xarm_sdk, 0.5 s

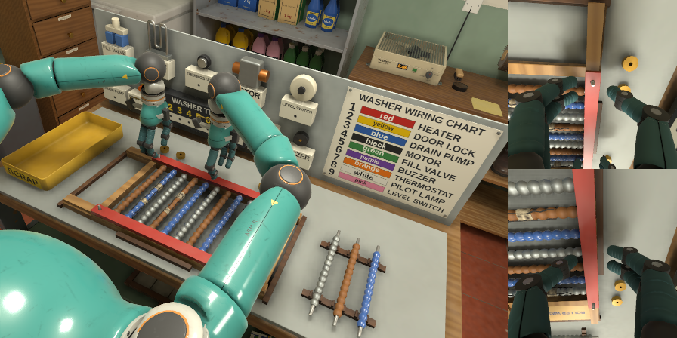R 594 -33 87, 0 -1 -100, 100 0 0, 40, tips 0 -29 145, 12 28 146, -12 28 146. L 587 158 86, 1 -1 -100, 100 0 1, 39, tips 0 29 145, 12 -28 147, -12 -28 146. Base. Camera -75 -358 710, 73 25 -64, 41 -91 11
right.set_servo_cartesian([593.8, -32.6, 86.6, -179.8, 0.3, 89.8])
right.set_gripper_position(271)
right.move_thumb(0.0, -29.3, 145.1)
right.move_index(11.5, 27.9, 146.1)
right.move_middle(-11.5, 28.2, 146.2)
left.set_servo_cartesian([587.1, 157.9, 85.5, 179.2, 0.4, 90.1])
left.set_gripper_position(265)
left.move_thumb(0.0, 28.6, 145.0)
left.move_index(11.5, -28.0, 146.7)
left.move_middle(-11.5, -27.5, 146.3)
base.move(0.0, 0.0, 0.0)

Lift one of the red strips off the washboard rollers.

right.set_servo_cartesian([589.1, -25.0, 82.0, -179.6, 0.1, 89.8])
right.set_gripper_position(269)
right.move_thumb(0.0, -29.4, 145.1)
right.move_index(11.5, 28.0, 146.1)
right.move_middle(-11.5, 28.5, 146.1)
left.set_servo_cartesian([587.4, 157.6, 85.3, 179.8, 0.2, 90.2])
left.set_gripper_position(263)
left.move_thumb(0.0, 28.2, 145.0)
left.move_index(11.5, -27.9, 146.6)
left.move_middle(-11.5, -27.5, 146.2)
base.move(0.0, -0.1, 0.0)
